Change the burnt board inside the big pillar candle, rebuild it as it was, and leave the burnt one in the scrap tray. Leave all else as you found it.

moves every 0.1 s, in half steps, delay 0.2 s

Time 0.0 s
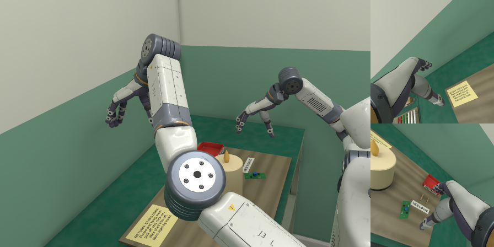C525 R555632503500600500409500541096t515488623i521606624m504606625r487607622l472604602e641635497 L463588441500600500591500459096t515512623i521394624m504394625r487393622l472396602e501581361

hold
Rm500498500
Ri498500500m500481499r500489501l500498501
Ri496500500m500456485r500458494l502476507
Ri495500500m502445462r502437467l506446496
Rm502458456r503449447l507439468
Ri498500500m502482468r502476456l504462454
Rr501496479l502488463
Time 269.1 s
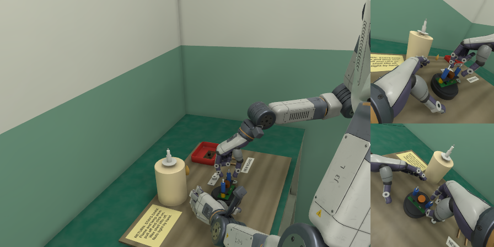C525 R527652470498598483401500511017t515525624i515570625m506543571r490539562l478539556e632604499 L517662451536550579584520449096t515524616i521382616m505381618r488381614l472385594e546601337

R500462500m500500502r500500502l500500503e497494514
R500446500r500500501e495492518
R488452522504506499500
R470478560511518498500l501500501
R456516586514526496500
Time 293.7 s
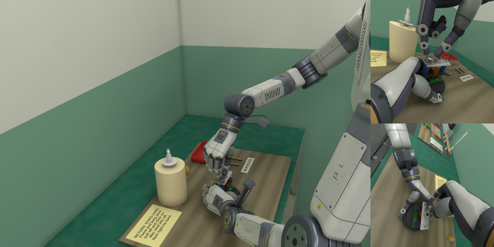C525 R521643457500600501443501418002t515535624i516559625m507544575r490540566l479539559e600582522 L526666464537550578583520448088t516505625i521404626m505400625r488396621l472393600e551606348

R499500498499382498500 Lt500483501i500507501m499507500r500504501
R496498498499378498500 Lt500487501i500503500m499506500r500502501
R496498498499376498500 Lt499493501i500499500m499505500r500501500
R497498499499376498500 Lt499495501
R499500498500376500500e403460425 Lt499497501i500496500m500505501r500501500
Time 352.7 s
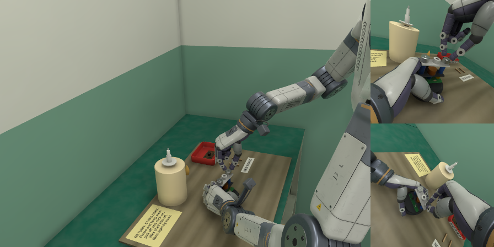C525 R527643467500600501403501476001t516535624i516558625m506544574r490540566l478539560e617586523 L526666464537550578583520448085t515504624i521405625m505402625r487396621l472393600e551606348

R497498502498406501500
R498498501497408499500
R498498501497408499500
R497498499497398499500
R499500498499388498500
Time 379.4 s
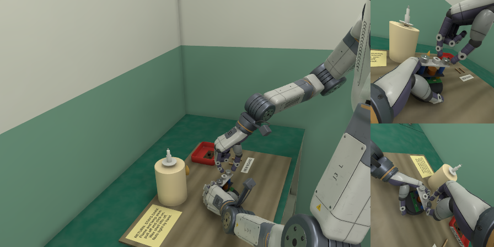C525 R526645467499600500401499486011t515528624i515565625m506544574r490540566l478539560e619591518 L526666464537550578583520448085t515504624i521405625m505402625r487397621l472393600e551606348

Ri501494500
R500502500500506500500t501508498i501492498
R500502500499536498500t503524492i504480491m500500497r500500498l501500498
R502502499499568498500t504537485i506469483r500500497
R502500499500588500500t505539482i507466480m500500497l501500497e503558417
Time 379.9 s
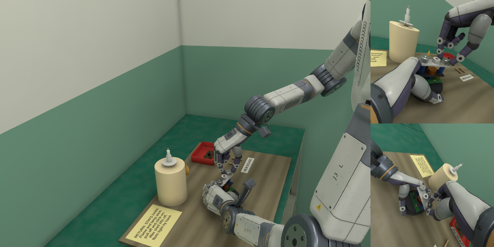C525 R526646468499600500401499489008t515528624i516559626m506544574r490540566l478539560e620593516 L526666464537550578583520448085t515504624i521405625m505402625r487397621l472393600e551606348

R501498497500588500500i506466481m500500497r500500497
R499498498502560499500t511537483m500500497r500500497l500500498
R500500500m500500497r500500497l500500498
R503508498502506499500t512530486m500500497r500500497l500500498
hold
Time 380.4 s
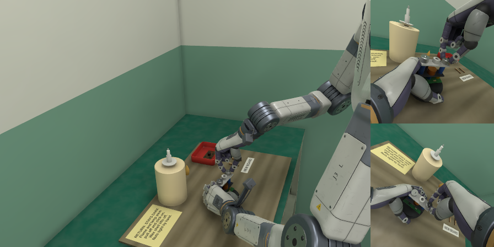C525 R526645468499600500412500547000t507538621i517553623m507544569r490540561l479540556e619603501 L526666464537550578583520448085t515504624i521405625m505402625r487397621l472393600e551606348

Rt512530485i506471482m500500497r500501497l500501498
hold
Rt512526487i505474485r500500499l500500499
R502506499t510512496i502490495m500500502r500500502l500500502
Rt509494502i499509501m500500505r500499506l500499504
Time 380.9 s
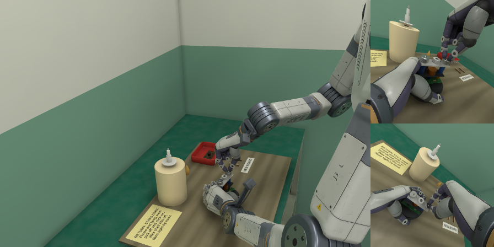C525 R526645468499600501412499548000t506539622i517552623m507544565r491541558l479540553e619603500 L526666464537550578583520448085t515504624i521405625m505402625r487397621l472393600e551606348

Rt508487503i497516502m500498506
R501506497t509484503i496518502m500498505
Rt509483503i498513502m500499504r500500502l500500502
Rt508486502i500503501r500500502
Rt502496500
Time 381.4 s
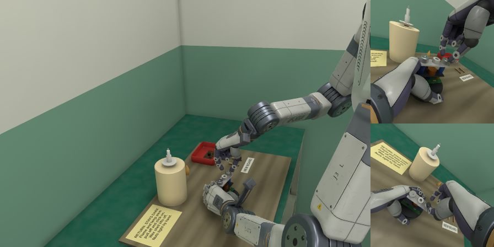C525 R527646468500600501412500548016t515525624i514570625m507542572r491540564l478539557e619603500 L526666464537550578583520448085t515504624i521405625m505402625r487397621l472393600e551606348

Rt498503500i500497500m500501501r499500502l501500502
R500496500t497501500i500502500
R500482500r500501501
R498464501500498500500
R491438501497490499500
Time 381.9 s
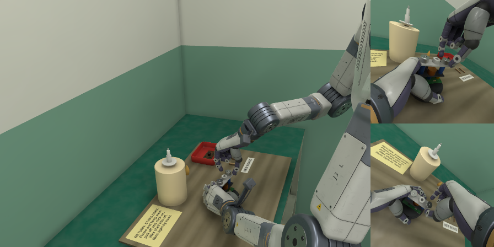C525 R527645467500600500412500547020t516522625i515571626m507543574r490540566l479539560e619603500 L526666464537550578583520448085t515504624i521405625m505402625r487397621l472393600e551606348

R481420503493478500500
R460416505491470501500
R442426507491464501500e446464542
R425440506488460500500
R416454507488460500500
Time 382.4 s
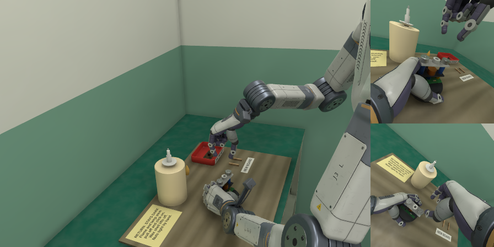C525 R520627468500600496405501530021t515521625i515572626m507543574r490540566l479539560e612598507 L526666464537550578583520448085t515504624i521405625m505402625r487397621l472393600e551606348

R409466507488462500500
R405476508489462502500
R403486506488462500500
R403494506488462500500
R408500505489462502500
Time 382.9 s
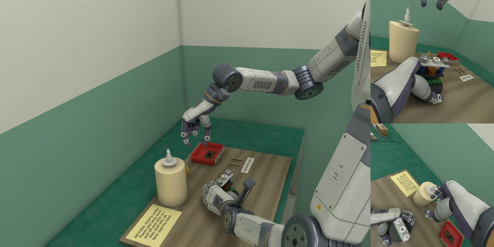C525 R498619469503599487400502497021t515521625i515572626m507543574r490540566l479539560e594589511 L526666464537550578583520448085t515504624i521405625m505402625r487397621l472393600e551606348

R416508507489462502500
R436508504489466502500
R457508504491472501500
R479504502494482502500
R494504502
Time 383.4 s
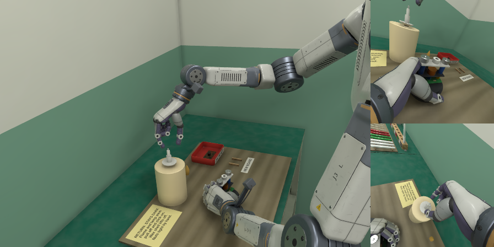C525 R480620470507598479405500468021t515521625i515572626m507543574r490540566l479539560e578581507 L526666464537550578583520448085t515504624i521405625m505402625r487397621l472393600e551606348

hold
R500502500
hold
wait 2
R499522503t500506500i500493500
R499546503
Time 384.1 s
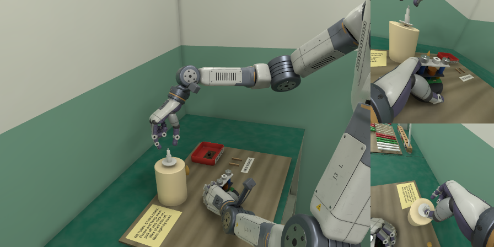C525 R479620470508597478406499465021t515521625i515572626m507543574r490540566l479539560e577580506 L526666464537550578583520448085t515504624i521405625m505402625r487397621l472393600e551606348

R499558503502500499500t500506500i500493500
R500554500t499505500i500492500
R500540500t500505500i501493500
R500530500t500505500i501492500
Rt500505500i501492500
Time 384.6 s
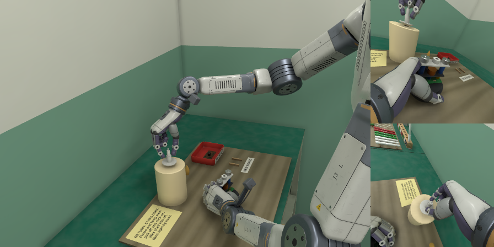C525 R479632470508597479406500465007t515530625i515561626m507543574r490540566l479539560e578583503 L526666464537550578583520448085t515504624i521405625m505402625r487397621l472393600e551606348

R500506500t500502499i501495498
Rt500507497i501491496m500501499r500500498l500500499
Rt501513496i502488495m500500497r500500497l500500497
Rt501515495i502488495m500500497
Rm500500497r500500497l501500497
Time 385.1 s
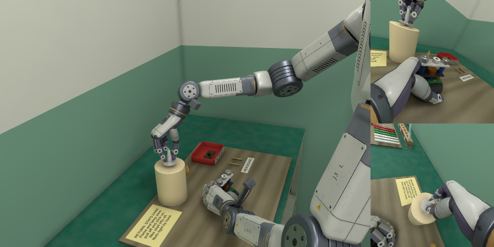C525 R479633470508597479406500465004t515531624i516557626m507544573r490540565l479539559e578583502 L526666464537550578583520448085t515504624i521405625m505402625r487397621l472393600e551606348

Ri502487495m500500497r500500497l501501498
R500490500t502512496m500500497l501501498
R500472500t502512497m500500497r500500497l500500498
R521464496
R557476489m500500497r499500497l500500498
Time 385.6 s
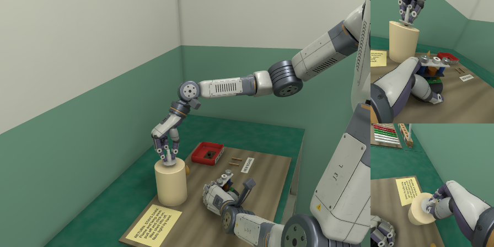C525 R479631470508597479406500465003t515532624i516557625m507544568r491540561l479540555e578583503 L526666464537550578583520448085t515504624i521405625m505402625r487397621l472393600e551606348

R595496481
R610506478m500500497r500501498l500501498
R613510476
R612514474e594520534
R606522476m500501499r499501499l500501499
